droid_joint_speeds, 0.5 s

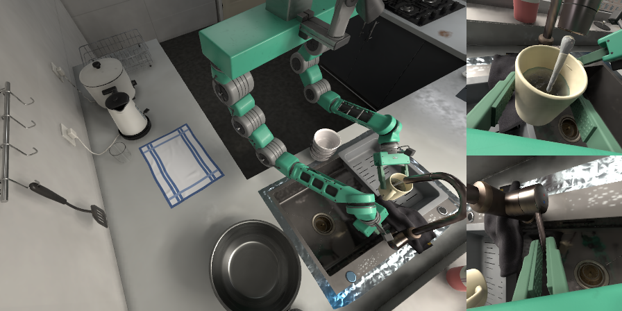R joints -8 29 12 69 45 -93 -144, 688 -63 67, 47 36 -81, 12 -93 -35, 8. L joints -3 -24 62 71 52 -62 159, 612 93 130, 75 -50 -43, -55 -83 0, 77. Torso joints 352. Base. Camera 562 -592 975, -46 26 -85, 58 82 -6

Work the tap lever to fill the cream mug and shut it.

[-0.18, -0.08, 0.04, 0.08, -0.48, 0.13, 0.65, 1.00, 0.00, 0.00, 0.00, 0.00, 0.00, 0.00, 0.00, 0.42, 0.000, 0.000, 0.000, 0.000]
